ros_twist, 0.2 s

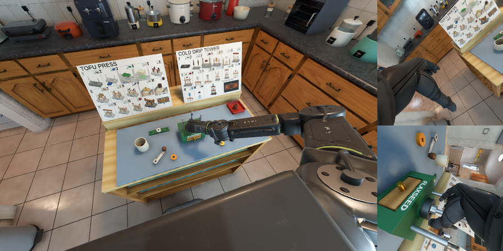R 503 -158 906, 80 -8 -59, 9 100 -1, 33, tips 13 8 104, 13 71 105, 5 37 62, -8 34 54, -18 33 49. L 326 488 1186, 0 0 -100, -100 0 0, 81, tips 13 10 103, 18 -89 104, 3 -89 105, -11 -90 102, -24 -88 86. Base. Head -17 54. Camera 122 -20 1465, 56 -17 -81, -29 -96 0

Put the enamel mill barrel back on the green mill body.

right_twist: {linear: {x: -0.107, y: 0.000, z: 0.062}, angular: {x: 0.00, y: 0.00, z: 0.00}}
right_gripper: {position: 0.033}
right_thumb: {thumb_x: 0.000, thumb_y: 0.000, thumb_z: 0.000}
right_index: {index_x: 0.000, index_y: 0.000, index_z: 0.000}
right_middle: {middle_x: 0.000, middle_y: 0.000, middle_z: 0.000}
right_ring: {ring_x: 0.000, ring_y: 0.000, ring_z: 0.000}
right_little: {little_x: 0.000, little_y: 0.000, little_z: 0.000}
left_twist: {linear: {x: 0.000, y: 0.000, z: 0.000}, angular: {x: 0.00, y: 0.00, z: 0.00}}
left_gripper: {position: 0.081}
left_thumb: {thumb_x: 0.000, thumb_y: 0.000, thumb_z: 0.000}
left_index: {index_x: 0.000, index_y: 0.000, index_z: 0.000}
left_middle: {middle_x: 0.000, middle_y: 0.000, middle_z: 0.000}
left_ring: {ring_x: 0.000, ring_y: 0.000, ring_z: 0.000}
left_little: {little_x: 0.000, little_y: 0.000, little_z: 0.000}
cmd_vel: {linear: {x: 0.000, y: 0.000}, angular: {z: 0.00}}
head: {pan: 0.00, tilt: 0.00}
